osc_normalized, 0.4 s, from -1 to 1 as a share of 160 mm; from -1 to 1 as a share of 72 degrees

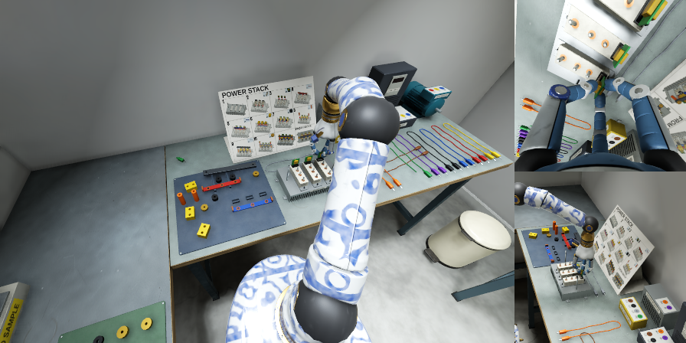R 550 -232 112, -7 -1 -100, 99 11 -7, 12, tips 0 -13 146, 12 7 146, -13 7 146. Base. Camera 16 135 690, 64 -13 -76, -20 -98 0

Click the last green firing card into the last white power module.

[-0.001, 0.000, -0.023, 0.000, 0.000, 0.000, 1.00, 0.000, 0.000, 0.000, 0.000, 0.000, 0.000, 0.000, 0.000, 0.000, 0.000, 0.000, 0.000]
